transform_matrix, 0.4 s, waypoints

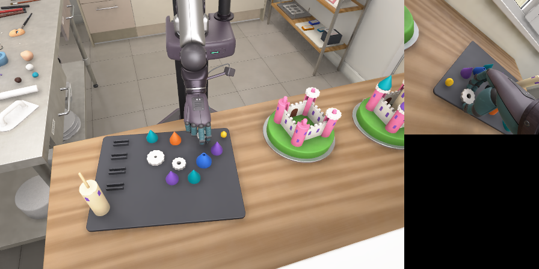R 570 0 25, 0 0 -100, 100 0 0, 36, tips 15 17 125, 24 67 126, 6 68 125, -10 40 66, -22 39 59. Camera 1131 -51 678, -65 5 -76, 9 100 -1
matrix: -0.002 1.000 0.004 0.570 1.000 0.002 0.002 0.000 0.002 0.004 -1.000 0.025; gripper: 0.036; thumb: 0.015 0.017 0.125; index: 0.024 0.067 0.126; middle: 0.006 0.068 0.125; ring: -0.010 0.040 0.066; little: -0.022 0.039 0.059

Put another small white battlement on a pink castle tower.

matrix: -0.003 1.000 0.002 0.571 1.000 0.003 0.001 0.002 0.001 0.002 -1.000 0.040; gripper: 0.020; thumb: 0.016 0.033 0.122; index: 0.023 0.062 0.124; middle: 0.006 0.062 0.123; ring: -0.010 0.040 0.061; little: -0.020 0.039 0.056
